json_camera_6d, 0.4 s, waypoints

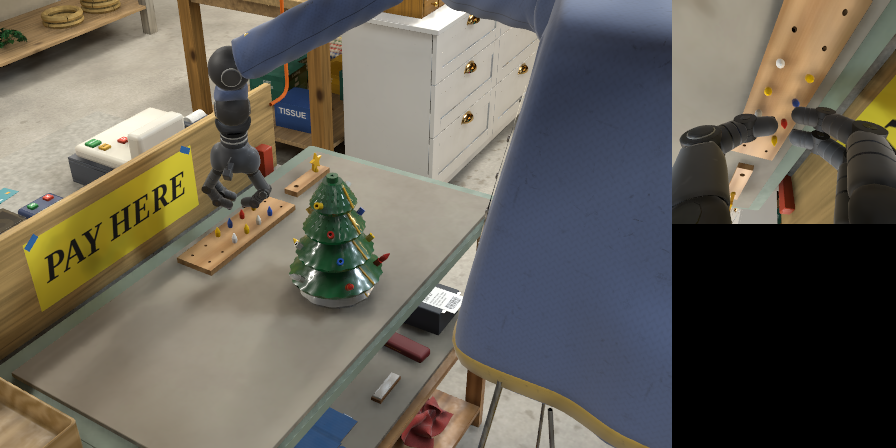R -228 -46 1896, -3 76 65, -98 -15 12, 14, tips 0 -19 159, 15 18 160, -15 18 160. Base. Camera 1070, -3 -84 -54
{"arm": {"position": [-0.228, -0.046, 1.896], "rotation": [-0.188, 0.635, -0.749, -0.982, -0.146, 0.122], "gripper": 0.014, "thumb": [0.000, -0.019, 0.159], "index": [0.015, 0.018, 0.160], "middle": [-0.015, 0.018, 0.160]}, "base": [0.000, 0.000, 0.000]}

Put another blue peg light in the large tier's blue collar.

{"arm": {"position": [-0.250, -0.027, 1.923], "rotation": [-0.180, 0.682, -0.709, -0.983, -0.160, 0.095], "gripper": 0.014, "thumb": [0.000, -0.019, 0.158], "index": [0.015, 0.018, 0.160], "middle": [-0.015, 0.018, 0.159]}, "base": [0.000, 0.000, 0.000]}
